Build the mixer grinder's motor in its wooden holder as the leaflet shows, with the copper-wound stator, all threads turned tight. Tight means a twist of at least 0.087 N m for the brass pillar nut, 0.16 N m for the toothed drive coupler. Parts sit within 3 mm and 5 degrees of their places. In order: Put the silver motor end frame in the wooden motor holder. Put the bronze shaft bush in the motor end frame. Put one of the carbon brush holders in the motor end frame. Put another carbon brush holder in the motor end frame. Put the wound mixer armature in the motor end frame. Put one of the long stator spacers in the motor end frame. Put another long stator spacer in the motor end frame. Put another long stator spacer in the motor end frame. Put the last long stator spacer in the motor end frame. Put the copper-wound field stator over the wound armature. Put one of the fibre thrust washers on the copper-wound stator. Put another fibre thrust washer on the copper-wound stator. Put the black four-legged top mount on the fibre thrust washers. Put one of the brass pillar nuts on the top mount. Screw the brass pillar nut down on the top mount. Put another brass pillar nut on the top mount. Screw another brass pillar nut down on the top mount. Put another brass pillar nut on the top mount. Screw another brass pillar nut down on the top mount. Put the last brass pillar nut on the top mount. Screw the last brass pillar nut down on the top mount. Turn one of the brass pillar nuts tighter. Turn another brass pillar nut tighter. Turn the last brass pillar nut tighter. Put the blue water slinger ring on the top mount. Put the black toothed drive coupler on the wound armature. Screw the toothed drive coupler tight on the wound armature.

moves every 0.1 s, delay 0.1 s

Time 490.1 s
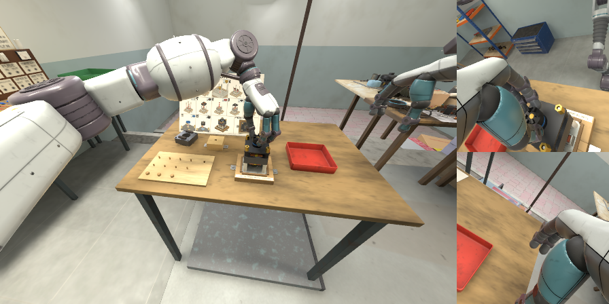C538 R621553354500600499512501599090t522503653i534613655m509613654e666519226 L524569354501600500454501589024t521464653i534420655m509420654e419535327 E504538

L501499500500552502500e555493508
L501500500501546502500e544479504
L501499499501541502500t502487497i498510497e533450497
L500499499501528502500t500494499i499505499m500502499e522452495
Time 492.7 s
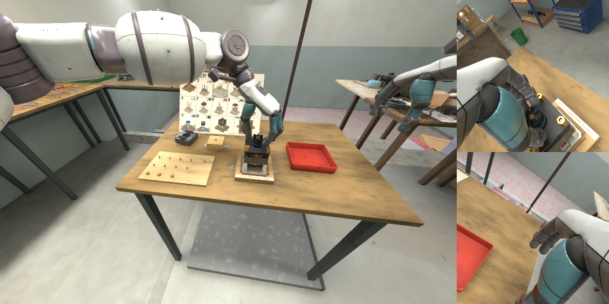C538 R621553354499600499512501599090t522503653i534613655m509613654e666519226 L524569354498600500403498525038t521471653i534412655m509412655e398505315 E504538

L500498499501460498500e488451474
L500500499501465498500
L500499499501470499500e509446475
L500500499501472500500
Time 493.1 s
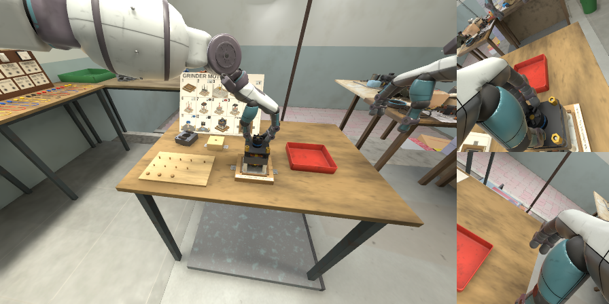C538 R621553355499600499512501599090t522503653i534613655m509613654e666519227 L524569354499600499404499471038t521471653i534412655m509412655e397485305 E504538

L500499499501472500500e524447475
L500500499501473500500e518466483
L499500499500474500500e511484493
L499501500500474500500e509492498
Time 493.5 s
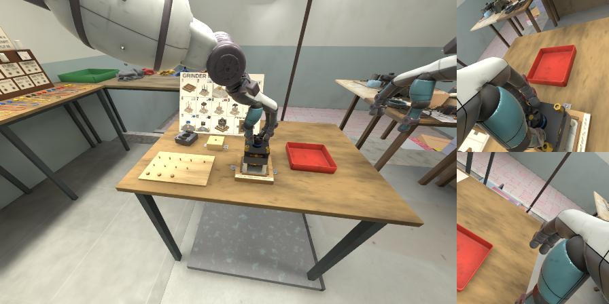C538 R621553355499600499512501599090t522503653i534613655m509613654e666519227 L524569353500600499423499436038t521471653i534412655m509412655e404471299 E504538

L499500501501474500500e510496501
L500500500501471501500e510504507
L501500500501463501500e513513516
L501500500501457501500e522515520
